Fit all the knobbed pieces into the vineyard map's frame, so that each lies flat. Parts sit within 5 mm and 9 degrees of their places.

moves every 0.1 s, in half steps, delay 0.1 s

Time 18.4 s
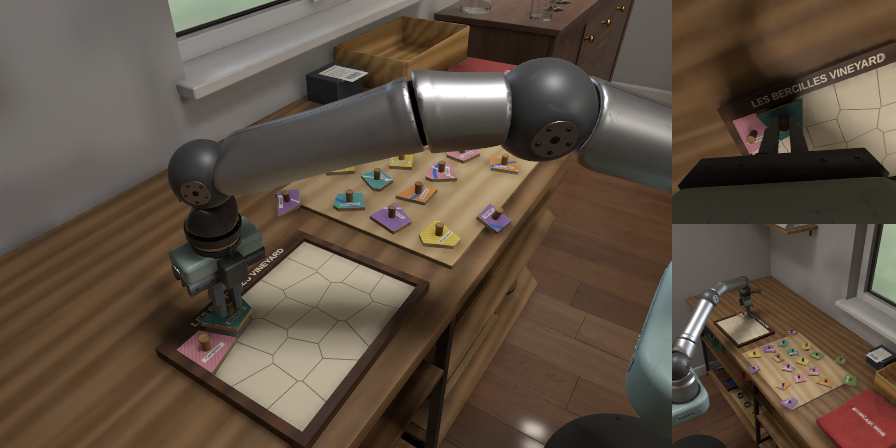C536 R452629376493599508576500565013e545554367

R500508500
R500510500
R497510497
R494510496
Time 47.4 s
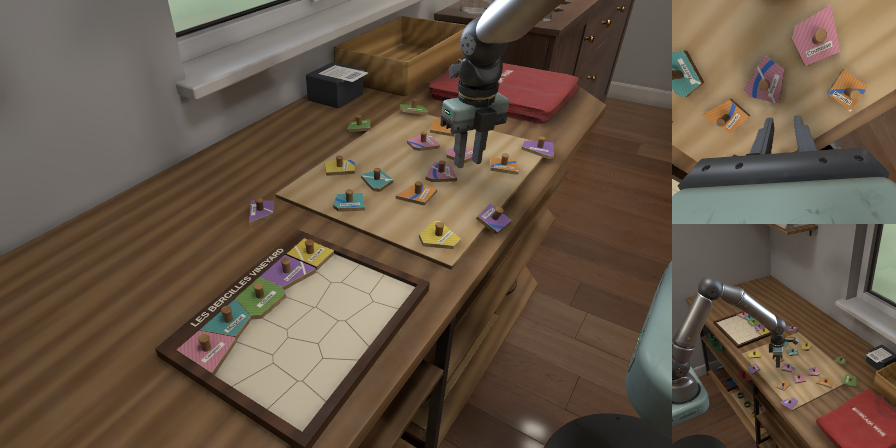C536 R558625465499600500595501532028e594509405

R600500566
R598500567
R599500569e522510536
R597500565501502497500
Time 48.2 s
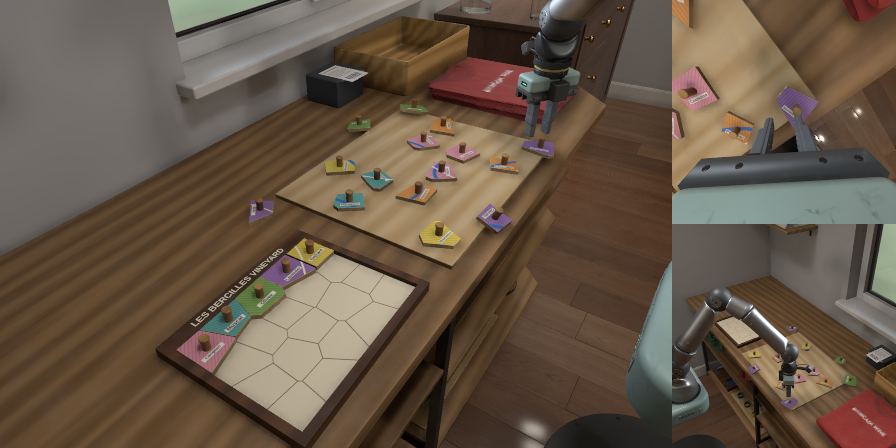C536 R600625493500600500595500530028e606512421

R509510507
hold
hold
hold
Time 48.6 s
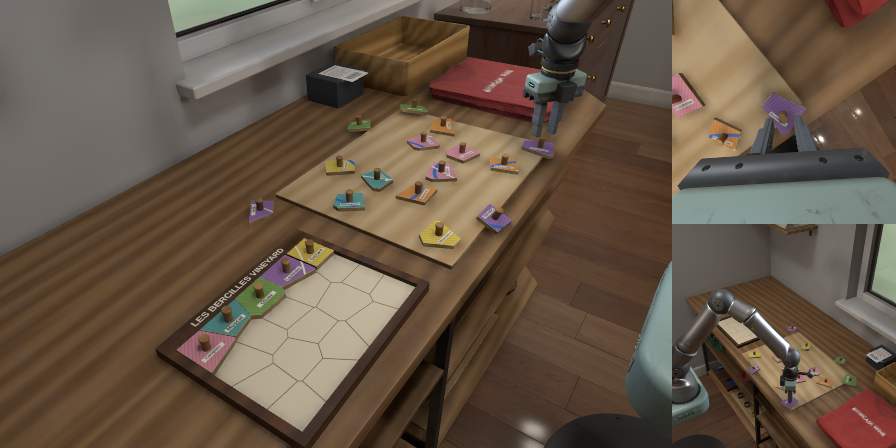C536 R603627495500600500595500530028e607513423

R500510500
R500520500
R500524500499500498500
R500522500
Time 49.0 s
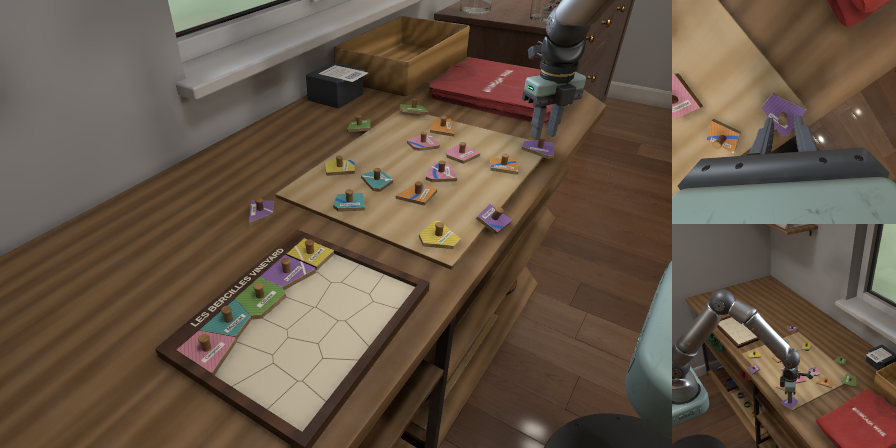C536 R603629495500600500595500530028e607514424

R498516501
R500510500
R500506500
hold
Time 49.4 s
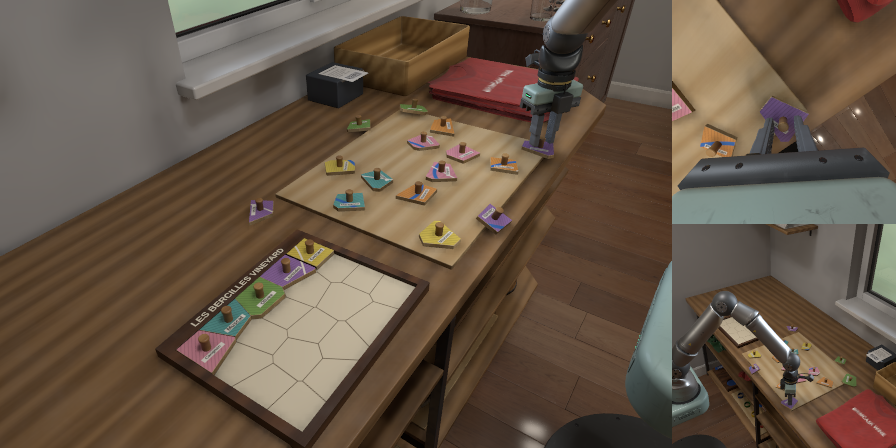C536 R603633495501600500595500530028e606516426

hold
R500498500500500500472
R500500500
hold
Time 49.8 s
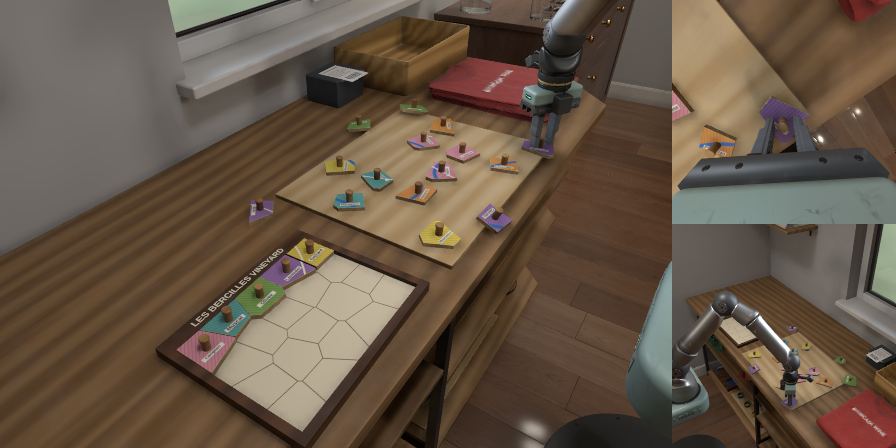C536 R603633495501600500595500530014e606516426

hold
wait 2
R500486500
R497470499500498500500
R493456494500492500500
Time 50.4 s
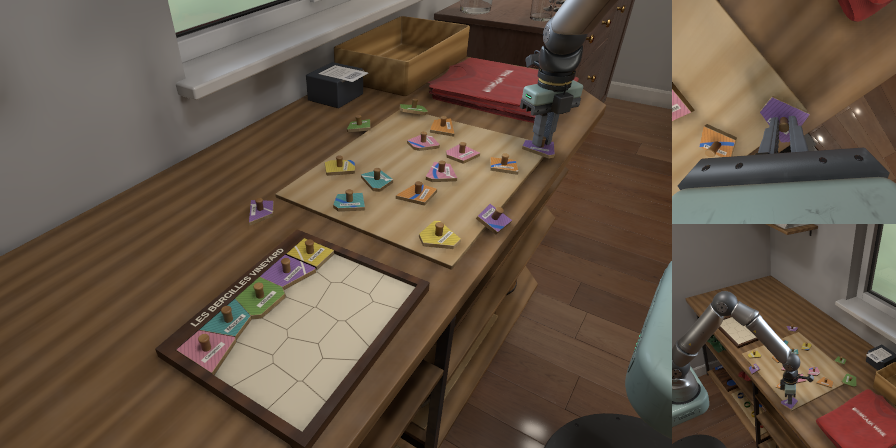C536 R603632496501600500595500530013e606515426

R486452488500486500500
R469464468500482500500
R444480446498478501500
R424492430500476500500
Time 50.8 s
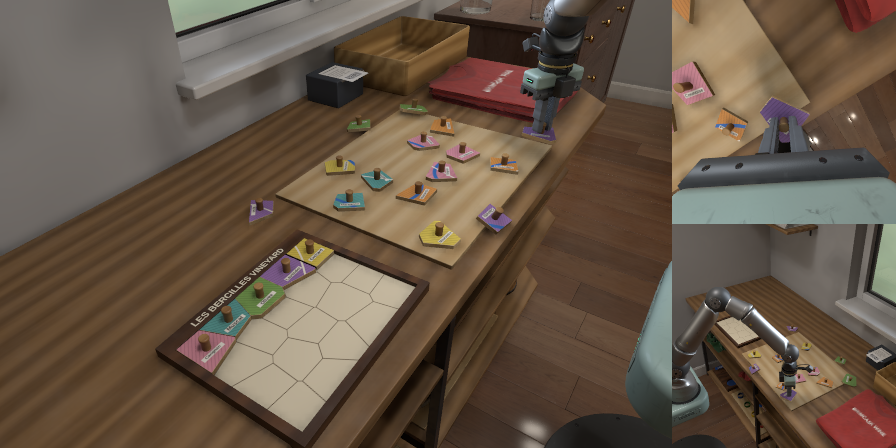C536 R599623492500600500592500539013e607511419

R415498419500478500500
R411500414500478500500
R411500414498476501500
R412500416498476501500
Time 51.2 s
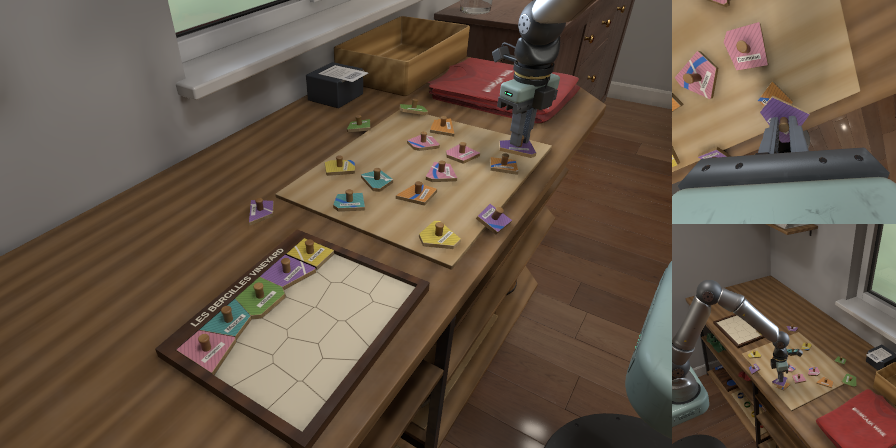C536 R581622475500600500584500555013e605506408

R411500414500476500500
R411500414500476500500
R411500414500478500500
R412500416498478501500
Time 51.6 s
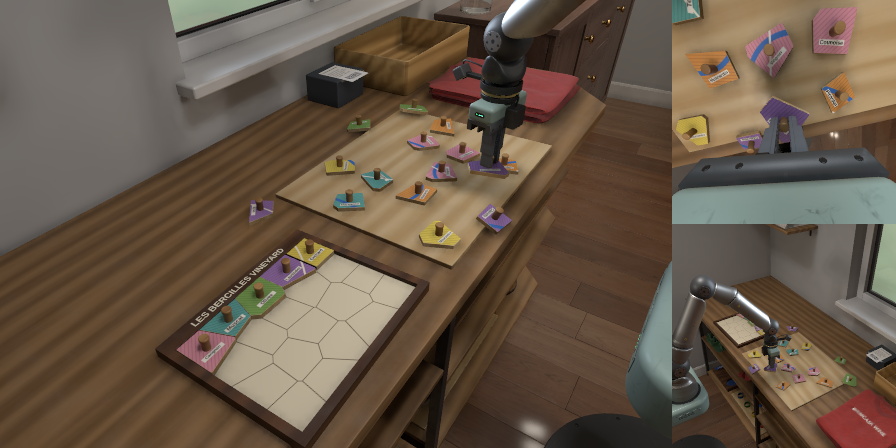C536 R562622456501600500572500569013e601504400

R412500416498476501500
R410500417500476500500
R409500415501476502500
R411500414499476503500
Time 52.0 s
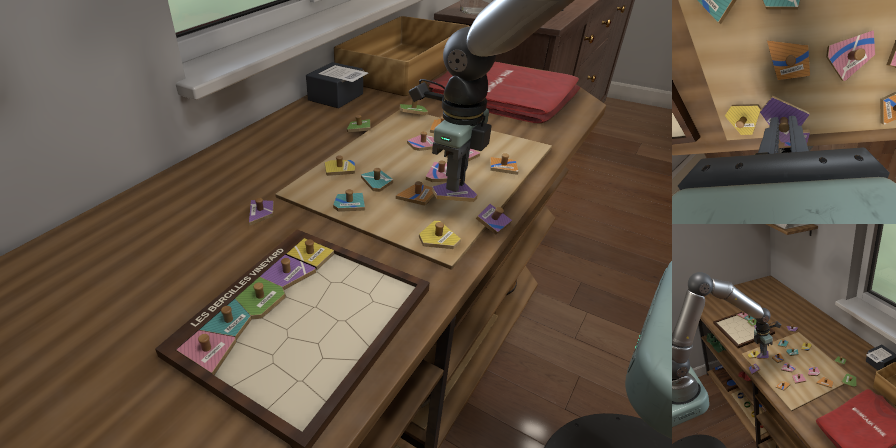C536 R542622437501600500559500581013e596505394

R411498414498478501500
R411500414500478500500
R411500414500476500500
R411500414500476500500
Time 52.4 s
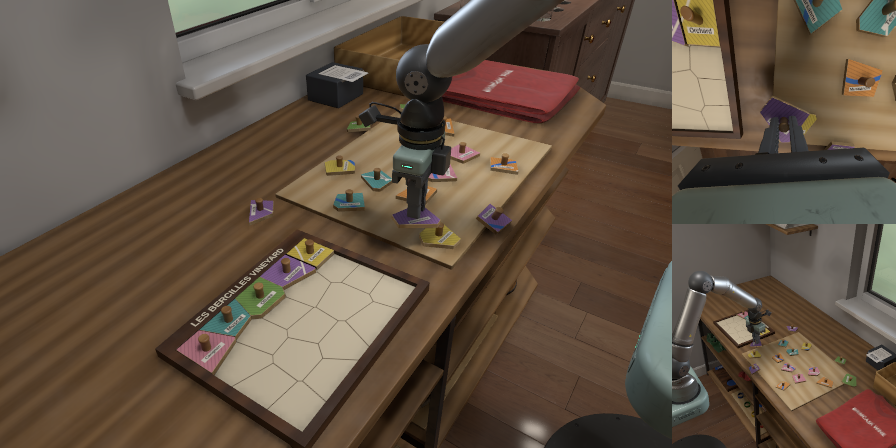C536 R522622418500600500543500590013e587508389

R410500417501476502500
R412500416501476502500e448532470
R411500414498478501500e445536469
R411500414498478501500
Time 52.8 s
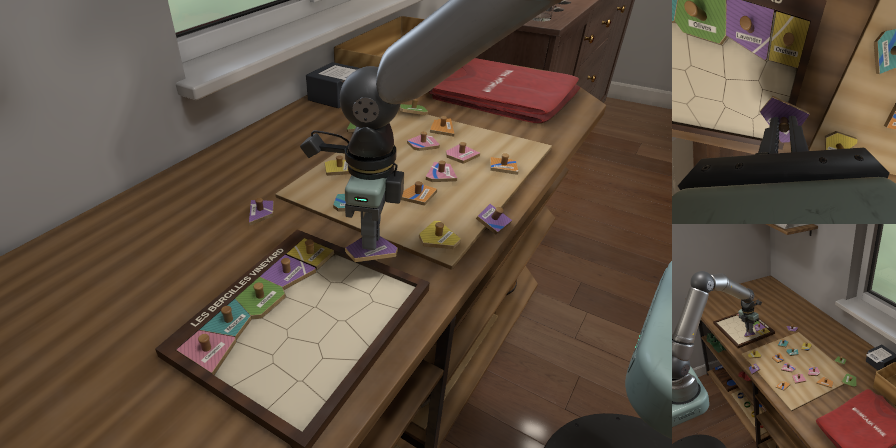C536 R502622399500600500526500597013e577514383

R410500417500476500500
R411502414501476502500
R411502414499476503500
R412500416498478501500
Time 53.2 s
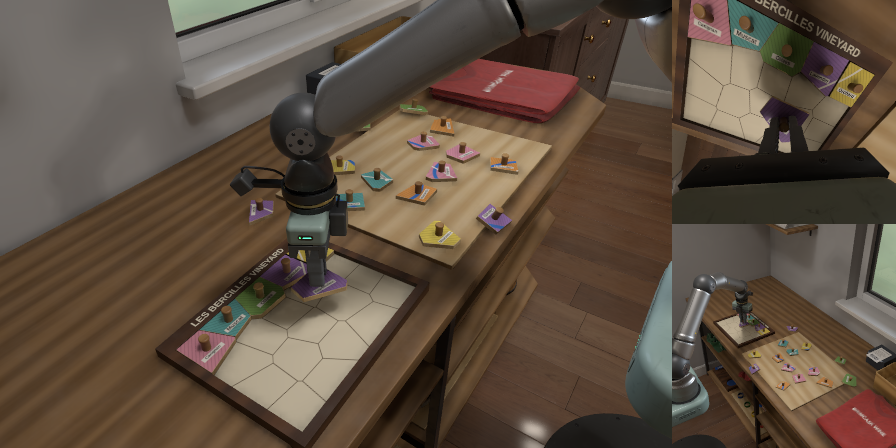C536 R482622380501600500508500600013e564524377

R413502420500478500500
R426506429501476502500
R444512446499478503500
R467522468499486503500
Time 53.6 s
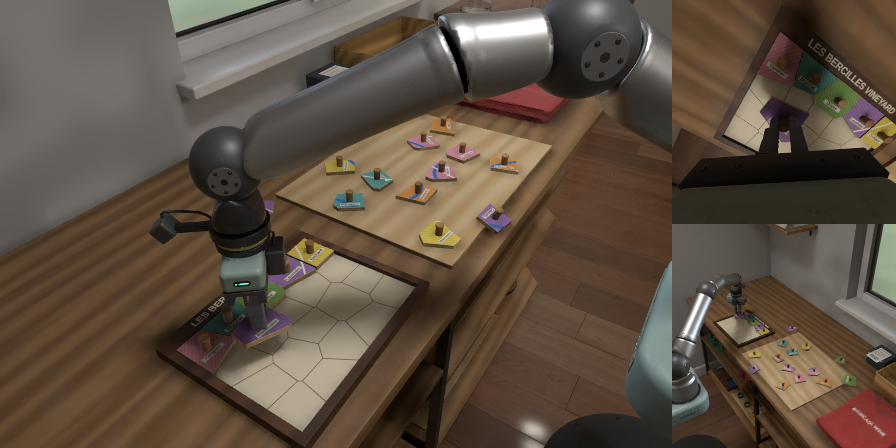C536 R464622362501600500490500600013e551541370

R484530487500492500500
R495526498500496500500
R500522500
R501510502
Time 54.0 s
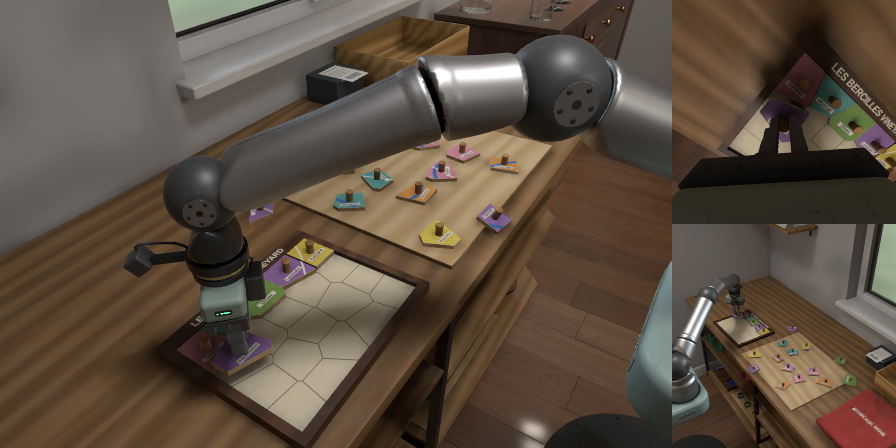C536 R459628358500600500482500598013e547549368

hold
hold
R500500500
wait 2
R500502500
R500506500501500502500
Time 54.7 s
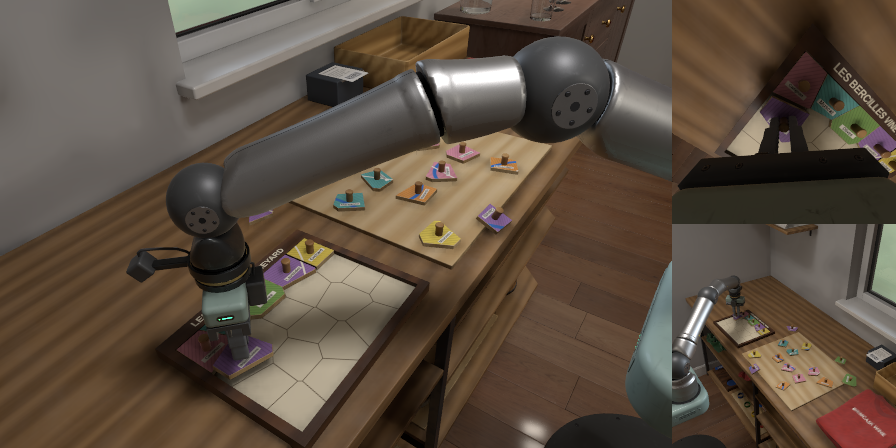C536 R459629358500600500482500598013e547549368

R500510500
R500510500
R498512501
R496512500
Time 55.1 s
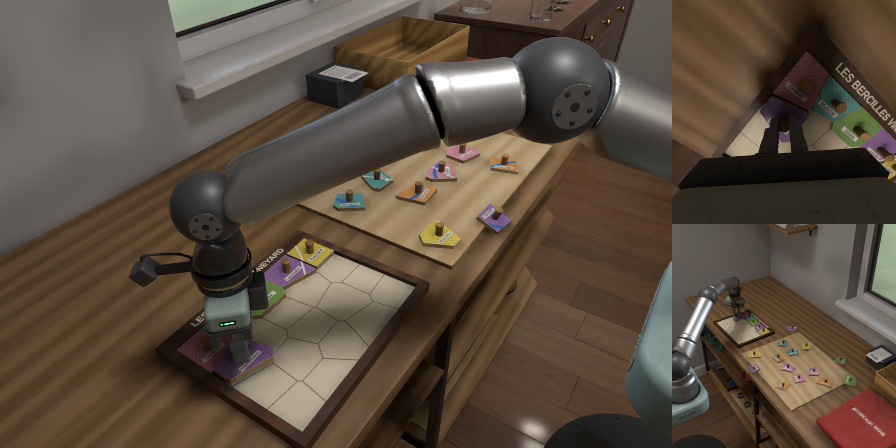C536 R459632358499600500482500598013e547549368

R496508500
R497504499
hold
hold
R500502500500500500515
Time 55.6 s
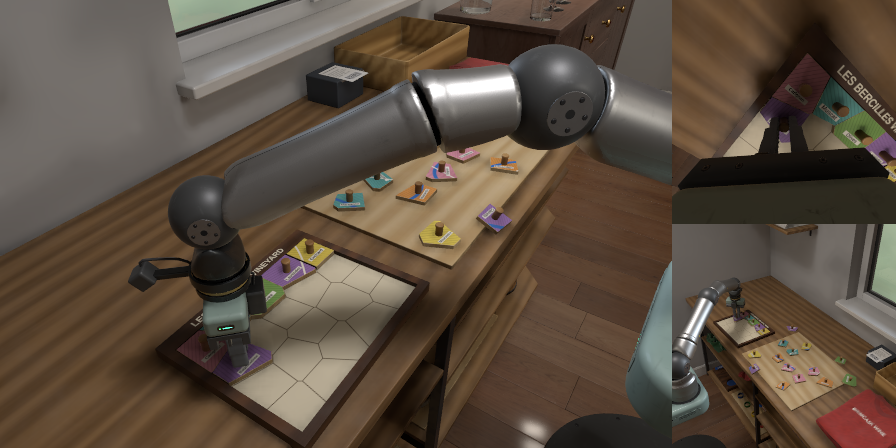C536 R459633358499600500483500598013e546551368

hold
hold
hold
R500492500
R500478500
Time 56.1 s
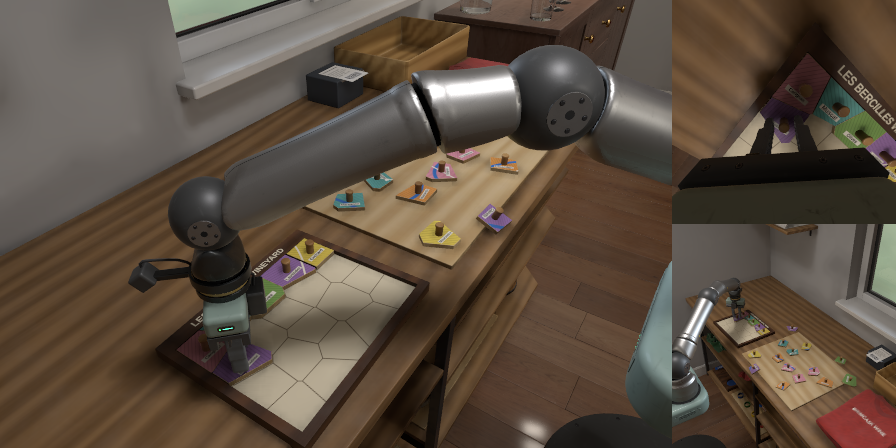C536 R459633358499600500483500598028e546551368

R502466504
R504462514
R510468535
R518484562
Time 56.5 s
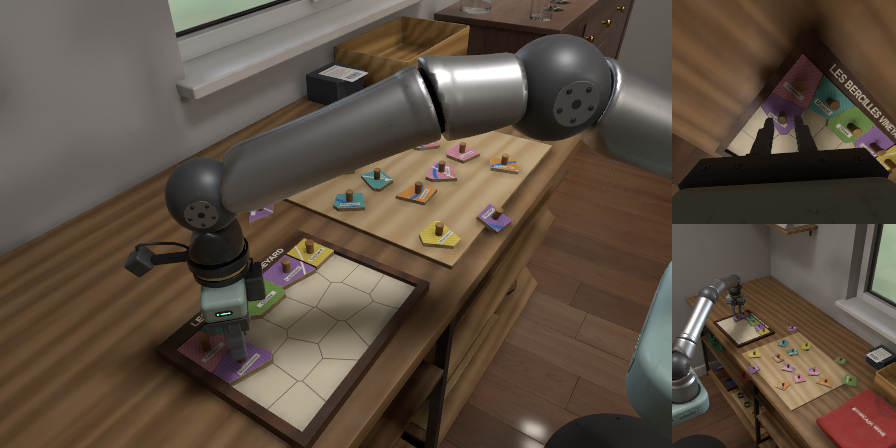C536 R459627359499600500483500598028e547548368

R522494588
R527500604
R530500611
R531500613
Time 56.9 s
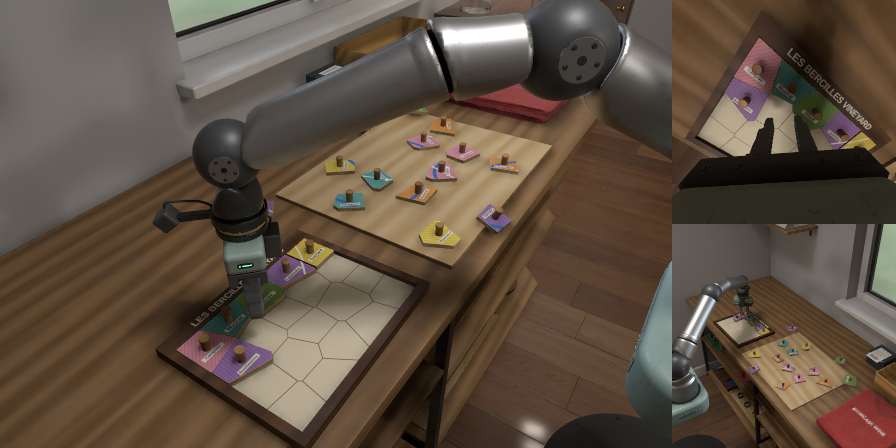C536 R464625377499600500483500598028e551541378

R531500613499502503500
R531500613
R531498613
R530500611
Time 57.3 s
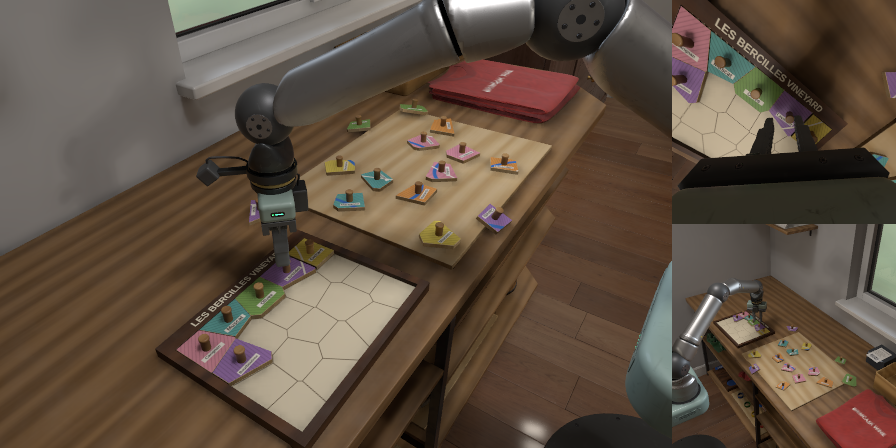C536 R471625402498600499483500599028e556536390

R530500611
R530500611
R531500613
R531500613
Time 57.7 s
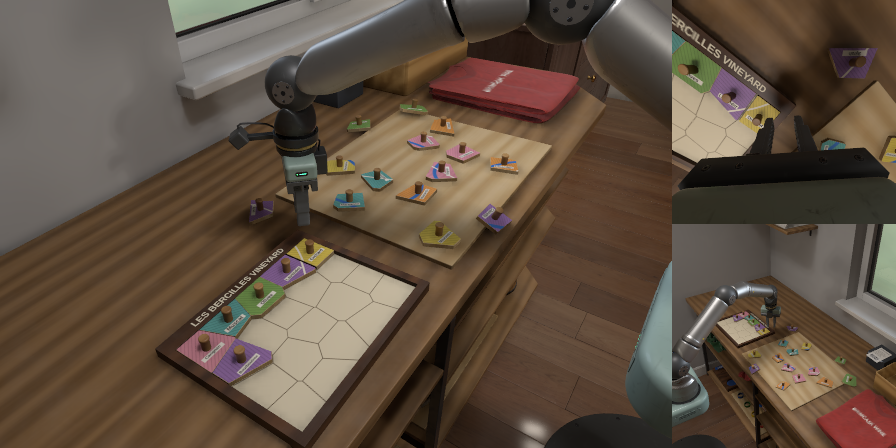C536 R478625430498600499483500599028e561536405

R530500611501500502500
R530500611
R531500613
R530502611
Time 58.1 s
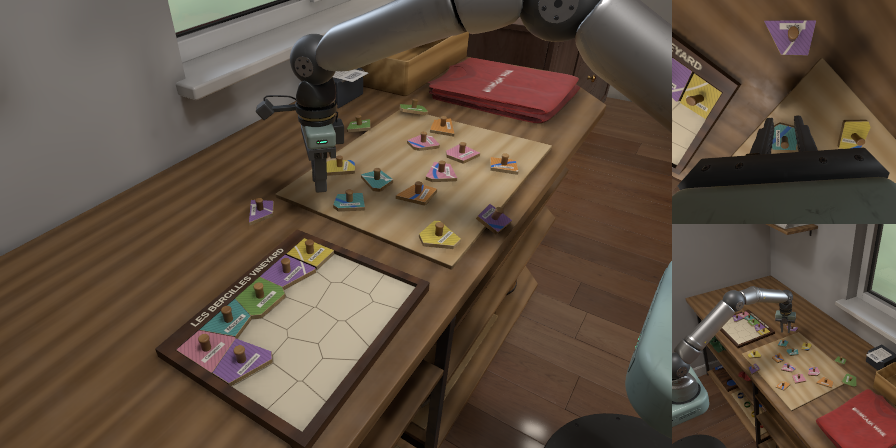C536 R485624455497600500483500599028e564541417

R530502607
R526500602
R522502582501502502500
R515508555
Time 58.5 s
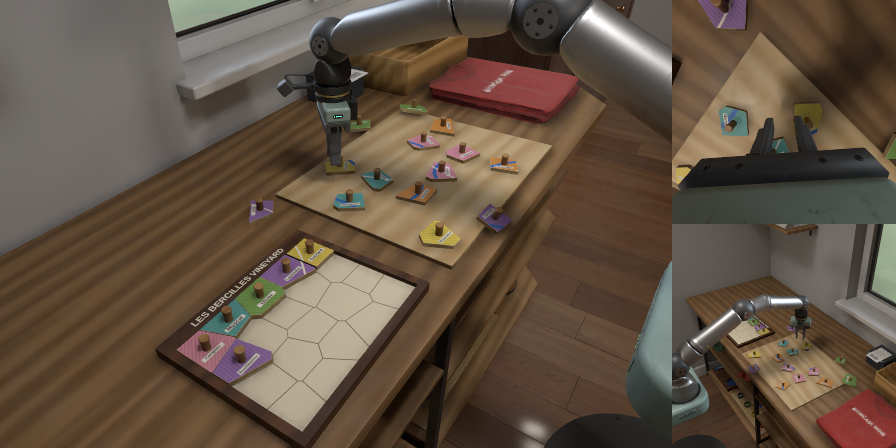C536 R491625478497600500484500599028e566550428

R508510529
R503512512500500500500
R501506502
hold
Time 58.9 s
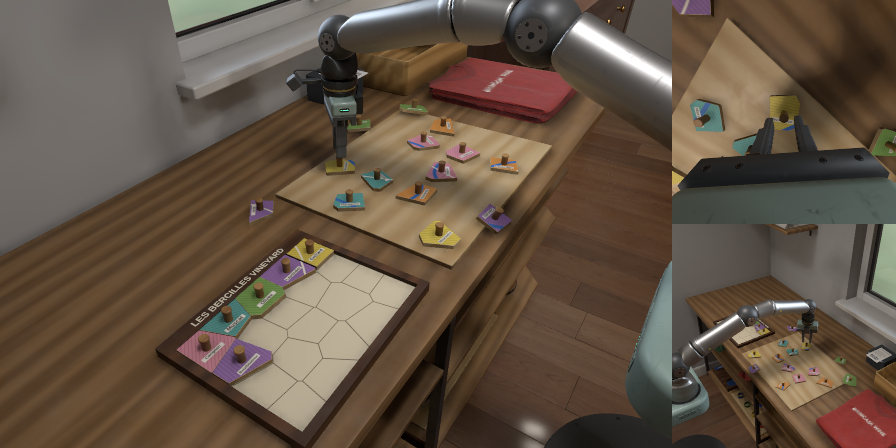C536 R493627484497600499484500599028e566553430

hold
R498500501
hold
hold
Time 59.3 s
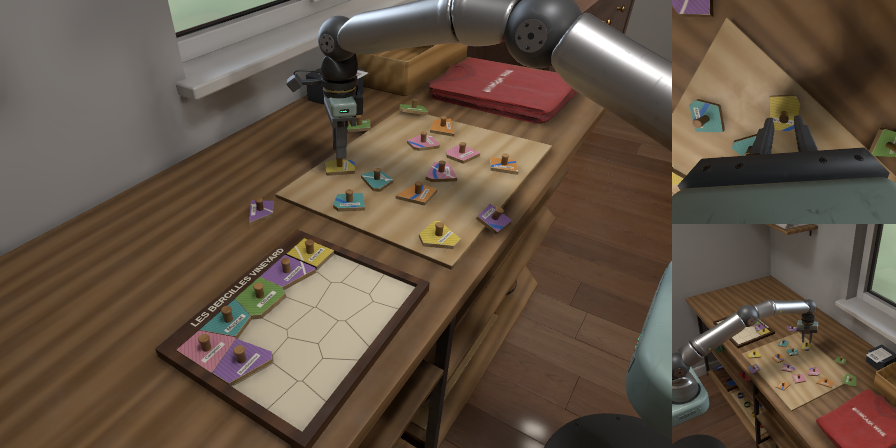C536 R493627484497600500484500599028e566553430

R500510500
R498518501
R498524501500502500500
R500522500
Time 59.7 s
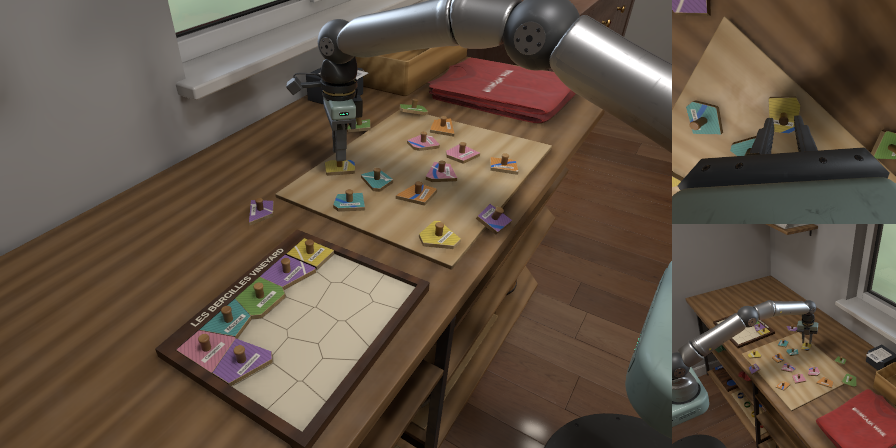C536 R493629484497600499484500599028e566554430

R500518500
R500510500
R500504500
hold
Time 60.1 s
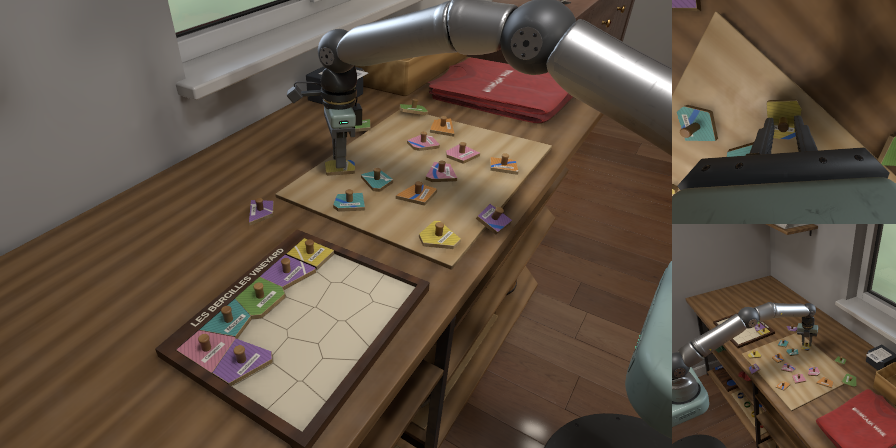C536 R493633484497600500485500599028e565555430

R500500500500500500471
hold
hold
hold
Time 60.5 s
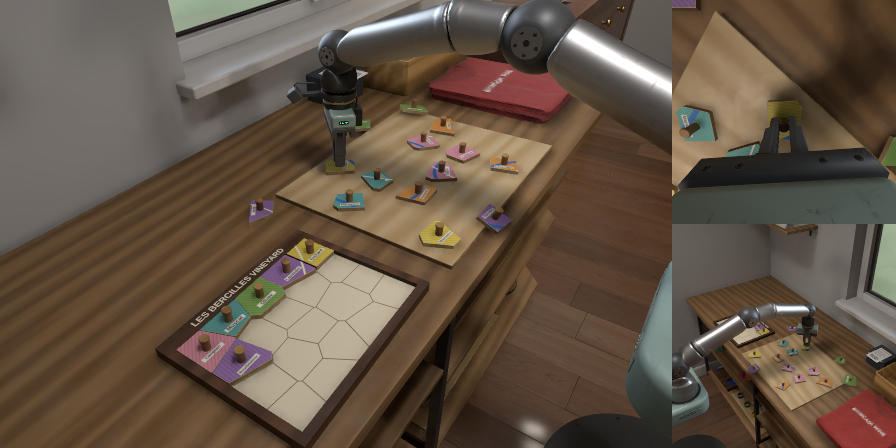C536 R493633484497600500485500599013e565555430

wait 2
R500486500
R499470498
R499456492500504500500
R496454480500508500500
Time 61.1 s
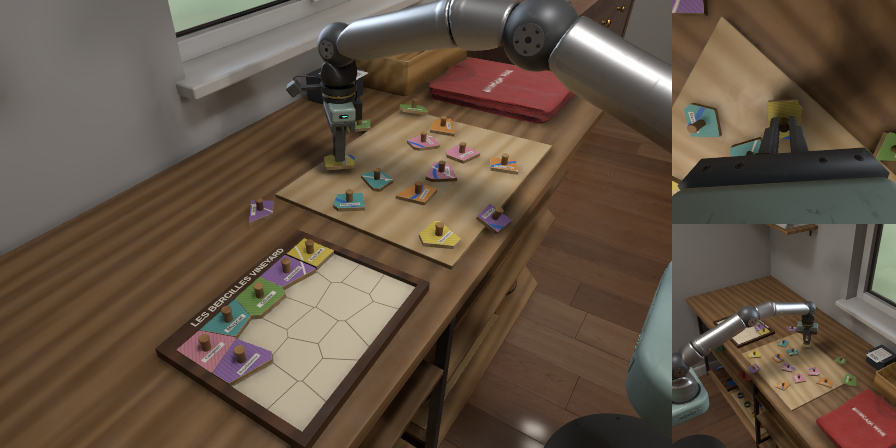C536 R493628483496600500485500599013e565554430

R489464455500510500500
R481480425500512500500
R475492400500512500500
R473496385500512500500
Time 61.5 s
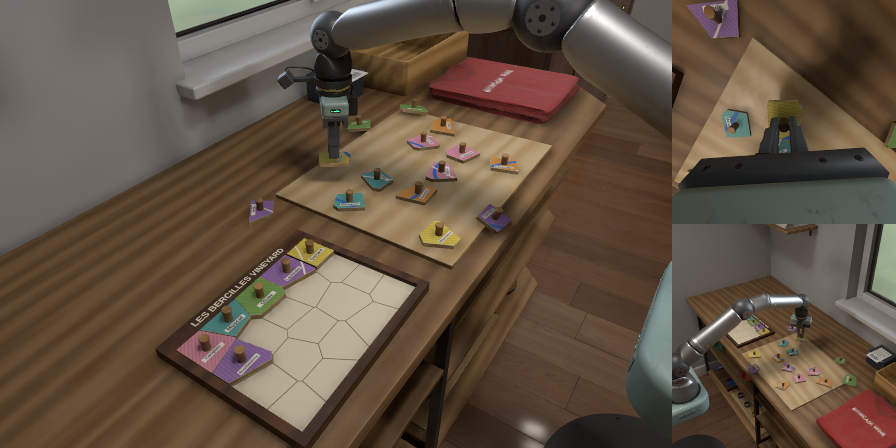C536 R489622471496600500494500600013e566545424

R472498379500514500500
R472500377499514498500
R470500378499512498500
R470500378500512500500
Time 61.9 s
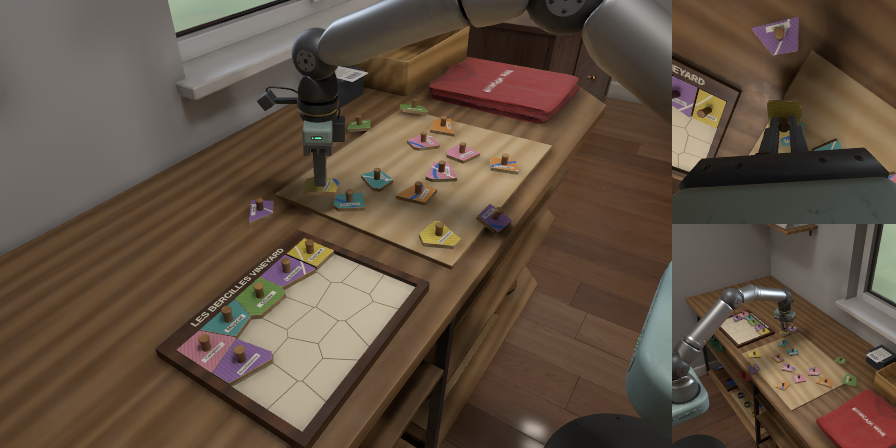C536 R483622444497600501504500600013e564536410

R472500379498514501500
R472500379498514501500
R470500380500512500500
R470498380500512500500
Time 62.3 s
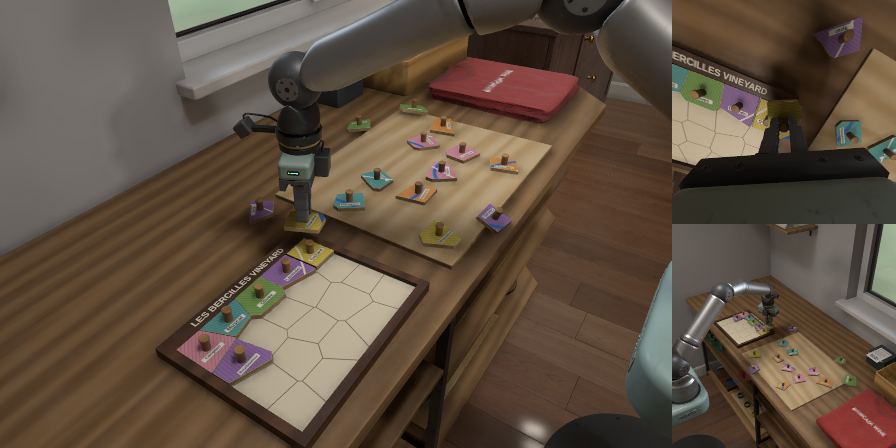C536 R477622417497600501514500599013e561532397

R470500380500512500500
R470500380498512501500
R470500380498514501500
R472502384500514500500
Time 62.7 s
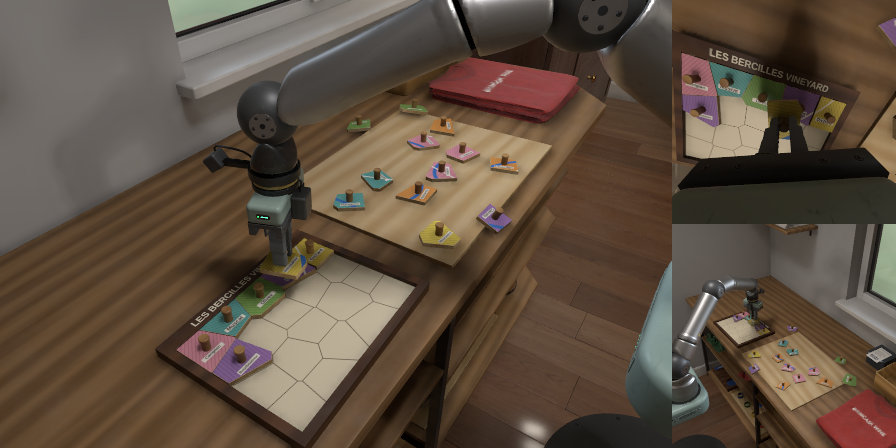C536 R470622391496600501524500597013e558532383

R477508401500512500500
R483512425500510500500
R490522456498508501500
R496532480498506501500
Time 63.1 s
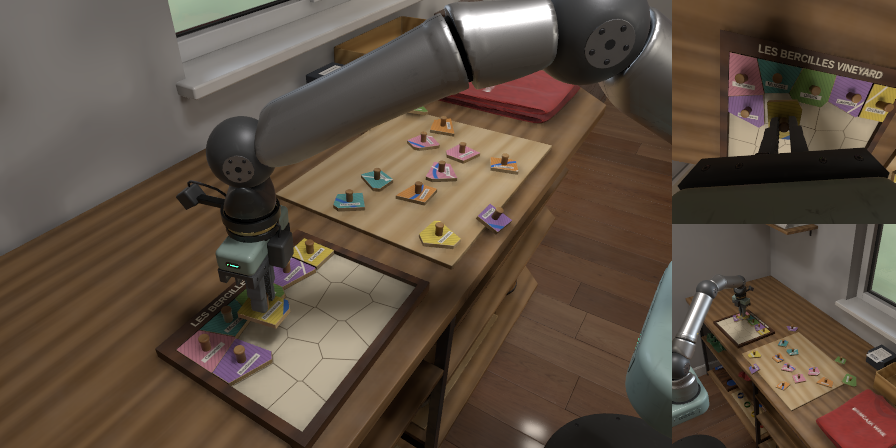C536 R466624371497600501532500595013e554536372

R498528496
R499520498
R500512500
hold
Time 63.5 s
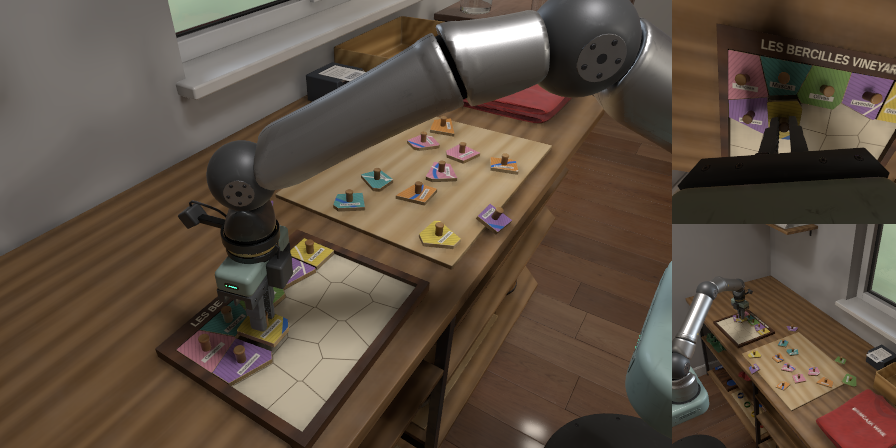C536 R465629369497600501534501594013e552539371

hold
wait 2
R500502500503500501500
R500504500
R500508500
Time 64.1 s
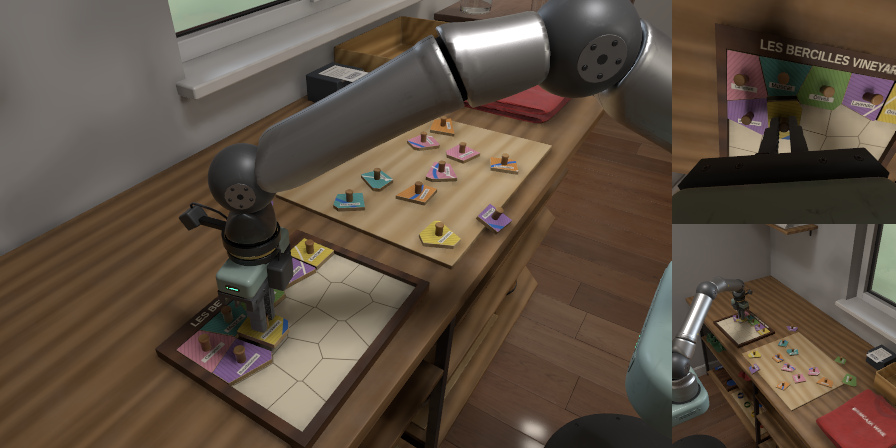C536 R465630369496600502534500594013e552539371

R501512502
R496514502
R492510501
R494508501
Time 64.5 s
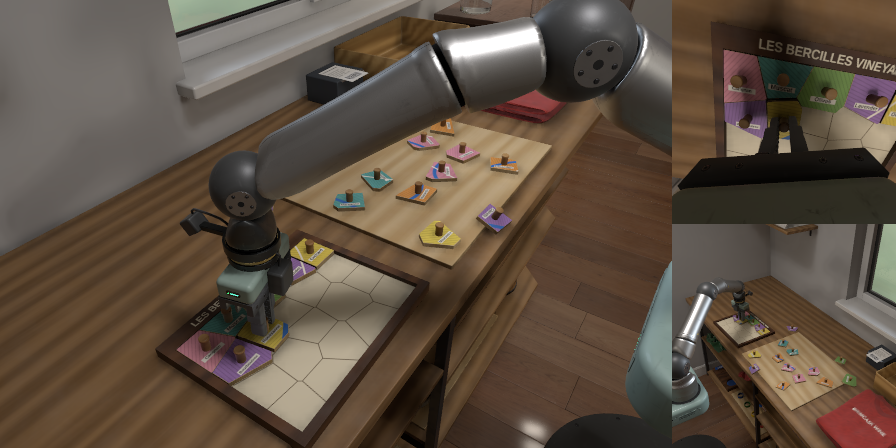C536 R465632370496600502534500594013e551541371

R498506501
hold
R500502500
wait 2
R500502500500500500515
hold
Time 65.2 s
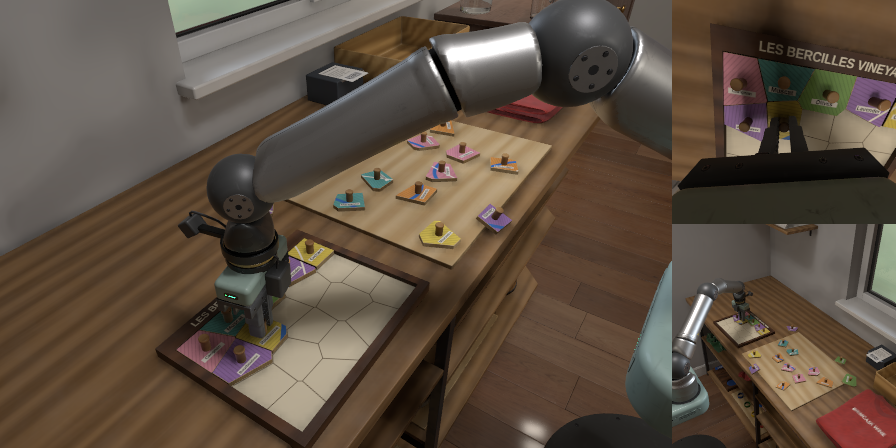C536 R464633370496600502534500594013e551541371

hold
hold
R500492500
R500478500
R503466503
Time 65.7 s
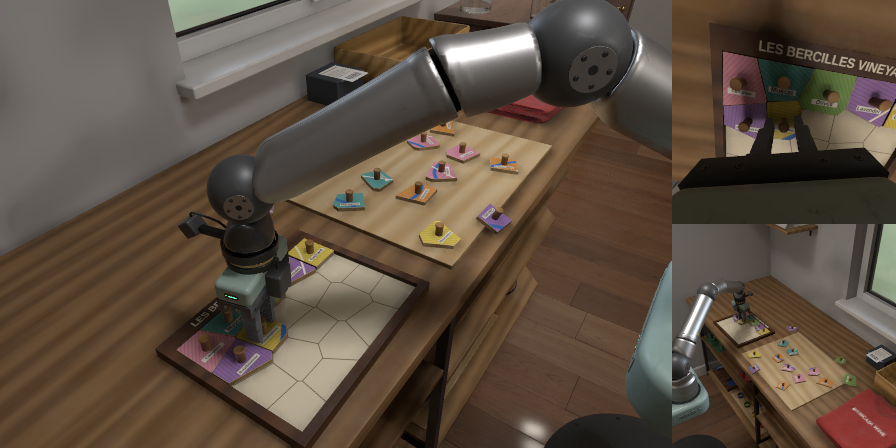C536 R464633370496600502534500594028e551541371

R510462509
R526468526
R548482547
R567494565499500498500e543446523
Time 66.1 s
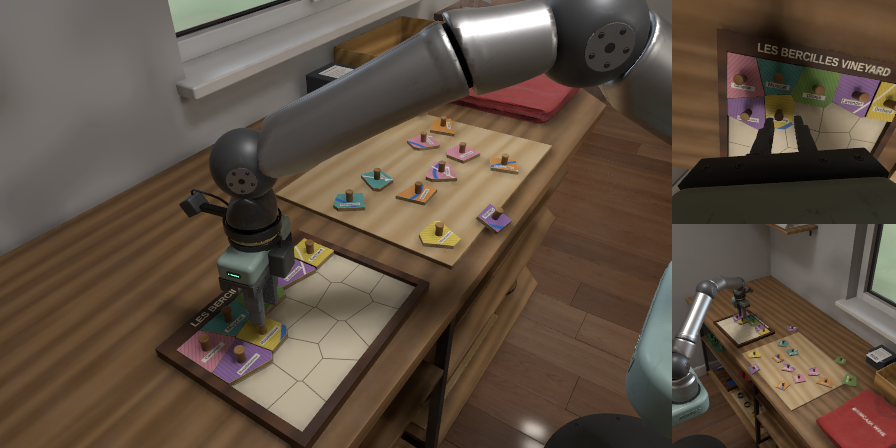C536 R467625372496600502534500594028e555535372

R577500574
R582500580
R585500581
R587500580499502498500
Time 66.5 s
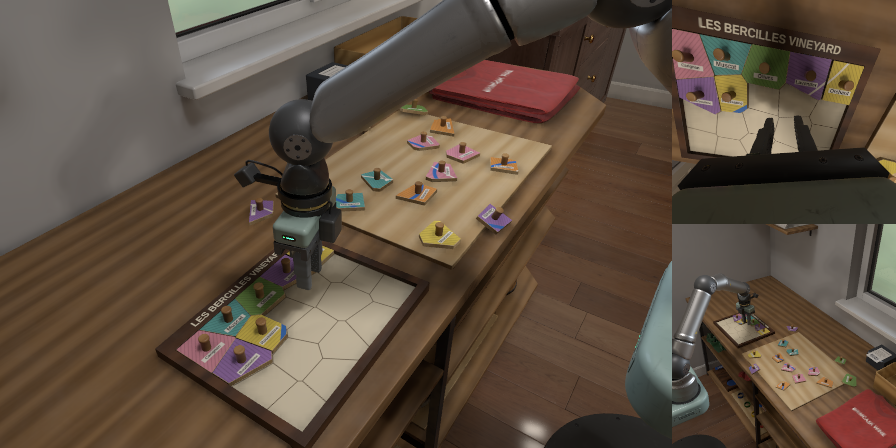C536 R483625388496600501534500594028e565523379

R587500580
R585500581
R585500581
R585500581501500497500
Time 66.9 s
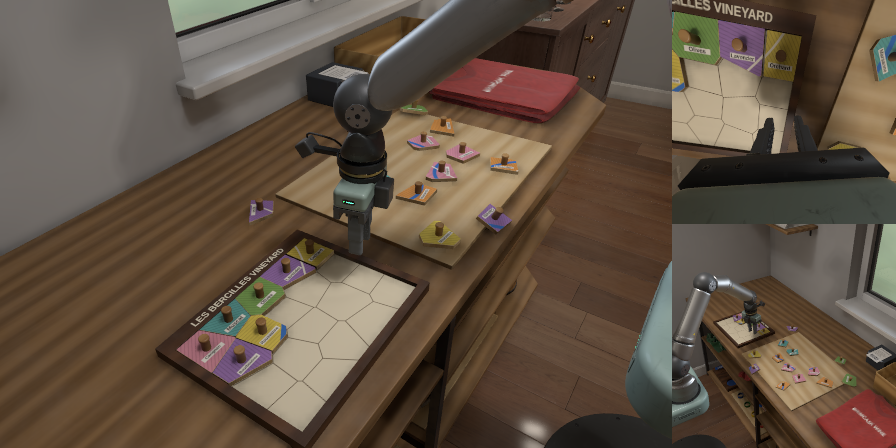C536 R503625406497600501535500594028e576514386

R585500581
R585500581499500498500
R585498581
R585498581
